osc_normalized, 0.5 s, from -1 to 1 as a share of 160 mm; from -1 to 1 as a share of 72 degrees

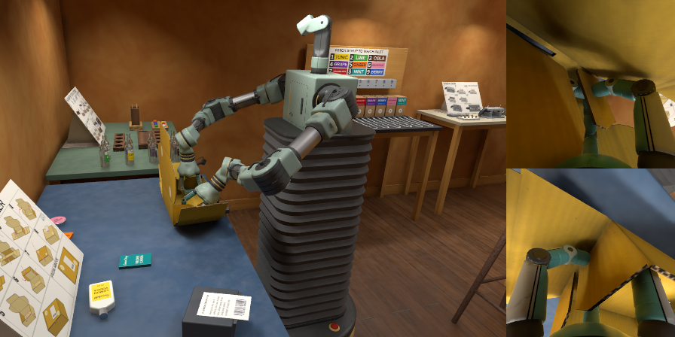R 500 -142 10, -5 0 -100, -8 100 0, 0, tips 0 -9 132, 5 6 132, -5 6 132. L 547 105 26, 69 5 -72, -8 100 -1, 0, tips 0 10 132, 5 -5 132, -5 -5 132. Base. Camera 692 1283 660, -29 -89 -35, -95 30 5

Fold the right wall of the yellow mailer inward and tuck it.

[-0.001, -0.001, 0.056, 0.000, 0.000, 0.000, 0.74, 0.000, -0.095, 0.014, 0.092, 0.050, 0.017, -0.082, 0.046, 0.017, -0.002, -0.002, -0.008, 0.000, 0.000, 0.000, 0.79, 0.000, 0.000, 0.000, 0.000, 0.000, 0.000, 0.000, 0.000, 0.000, 0.000, 0.000, 0.000]
